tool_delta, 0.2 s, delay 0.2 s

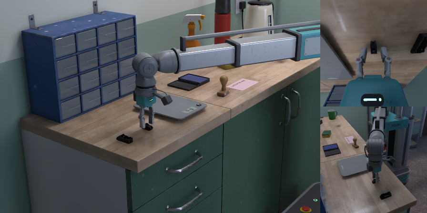R -59 682 1582, 0 100 0, -64 0 -77, 32. Camera 705, -1 37 93, 100 2 0

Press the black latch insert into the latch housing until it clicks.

R500500499500500500468
